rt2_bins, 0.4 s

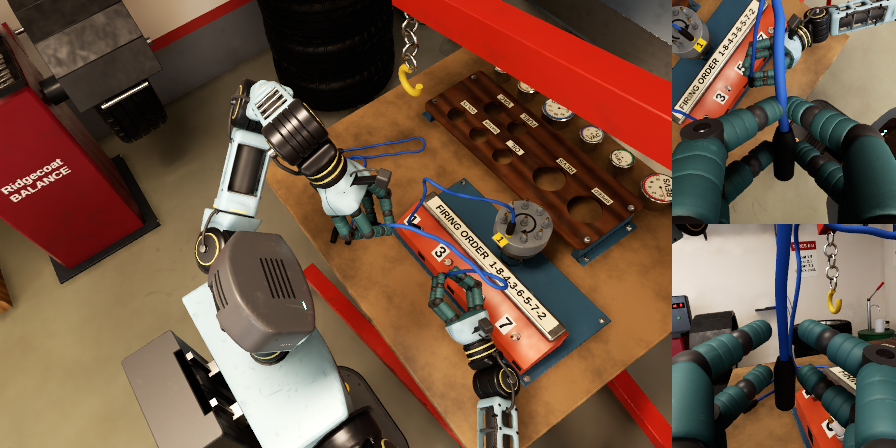R 410 -12 210, 20 93 30, 98 -18 -11, 17, tips 18 -16 131, 19 17 131, -19 18 131, -19 -17 131. L 292 37 483, 27 -39 -88, -82 -57 0, 0, tips 18 6 131, 19 -6 130, -19 -12 130, -19 12 131. Base. Camera 81 -326 1215, 19 48 -86, 83 -55 -12

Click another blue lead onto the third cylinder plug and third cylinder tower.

0 128 128 128 128 128 128 247 128 133 128 128 125 128 128 129 128 128 127 128 128 128 128 128 128 128 255 128 128 128 128 128 128 128 128 128 128 128 128 128 128 128
